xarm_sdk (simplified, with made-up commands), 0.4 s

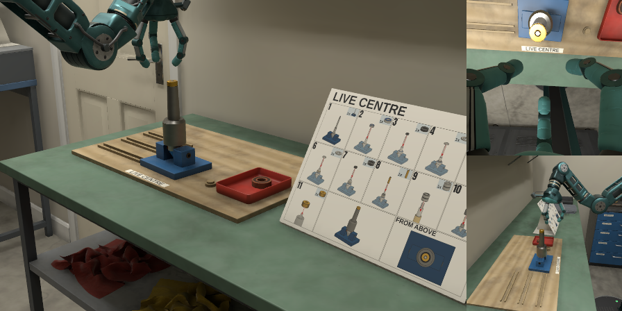R 579 39 299, 0 1 -100, -58 -81 -1, 62, tips 0 -39 152, 34 20 153, -34 20 152. Camera -484 -966 552, 76 56 -32, 59 -80 -1
arm.set_servo_cartesian([579.2, 38.7, 299.2, -179.7, 0.2, -35.6])
arm.set_gripper_position(358)
arm.move_thumb(0.0, -39.1, 152.0)
arm.move_index(34.4, 19.9, 152.8)
arm.move_middle(-34.2, 19.7, 152.1)

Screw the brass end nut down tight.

finish()
